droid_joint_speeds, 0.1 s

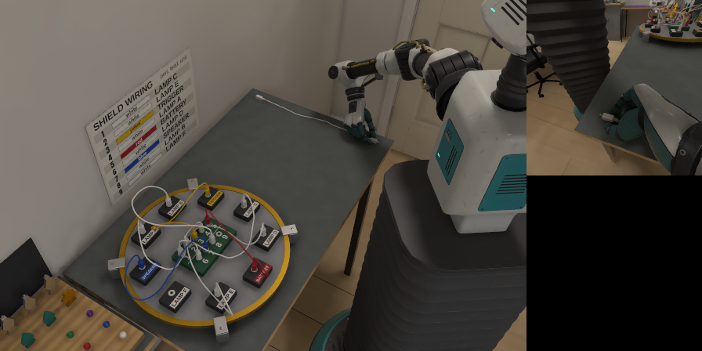R joints -23 64 50 117 -97 -95, 38 -543 14, -51 35 -79, 57 82 0, 13, tips 16 27 124, 15 66 126, 7 43 74, -10 40 66, -22 40 59. Torso joints 434. Base. Camera 484 681 1142, -5 -69 -72, -100 7 0

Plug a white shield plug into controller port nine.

[0.00, 0.00, 0.00, 0.00, 0.00, 0.00, 0.94, 0.002, 0.024, 0.002, 0.003, -0.029, 0.004, 0.000, 0.000, 0.000, 0.000, 0.000, 0.000, 0.000, 0.000, 0.000, 0.000, 0.000, 0.000, 0.00]
